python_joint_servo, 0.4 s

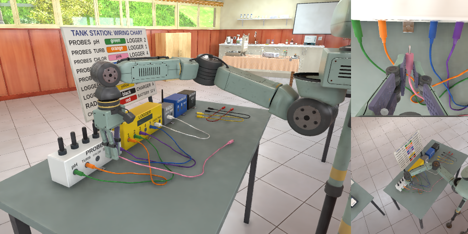R joints 15 105 -91 79 106 -92 64, 755 253 81, -1 0 -100, 1 -100 0, 12. Torso joints 618. Base. Camera 275 750 436, 44 -83 -34, -89 -47 0
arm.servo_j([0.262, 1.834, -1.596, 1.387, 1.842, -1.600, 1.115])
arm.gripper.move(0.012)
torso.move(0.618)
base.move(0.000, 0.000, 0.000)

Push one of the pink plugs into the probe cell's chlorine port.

arm.servo_j([0.224, 1.793, -1.640, 1.295, 1.805, -1.565, 1.070])
arm.gripper.move(0.000)
